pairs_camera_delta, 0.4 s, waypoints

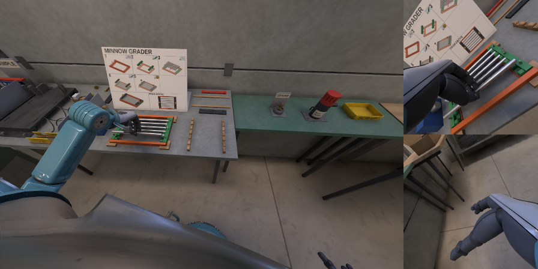R 425 408 426, 6 -39 92, 86 49 15, 96, tips 15 -12 123, 21 106 124, 4 106 125. L -288 -14 590, -1 61 79, -6 79 -61, 5, tips 15 -36 124, 24 -56 126, 6 -56 125. Base. Head 18 52. Camera 1370, 0 -61 -79

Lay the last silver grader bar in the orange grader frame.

R: position x=+0 y=+0 z=+0 | L: position x=+1 y=+7 z=+7 rotation rx=+0.0 ry=+0.4 rz=-0.3 grip=-5 thumb thumb_x=+2 thumb_y=-14 thumb_z=-5 index index_x=-2 index_y=+8 index_z=-3 middle middle_x=-1 middle_y=+6 middle_z=-3 | base forward=+0 left=+0 turn_left=+0.0 | head pan=-0.1 tilt=+0.0
